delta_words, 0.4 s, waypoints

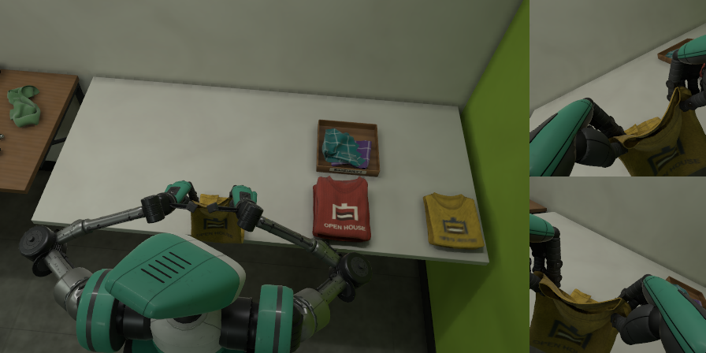R -73 1250 752, -26 95 16, 6 -14 99, 0, tips 15 47 121, 23 59 127, 2 54 125, -12 48 121, -27 50 110. L -193 1250 761, 29 95 11, -13 15 -98, 0, tips 15 -39 125, 21 -53 126, 5 -51 127, -12 -47 122, -28 -49 109. Base. Camera 2262, 2 82 57, 100 -2 0

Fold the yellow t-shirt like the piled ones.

R right 2 down 7 away 20 tipnear 6 tipleft 1t505527484i496472487m502490495 L right 2 down 7 away 21 tipnear 5 tipleft 1t506458476i498525488m500516491r500499500l500499500
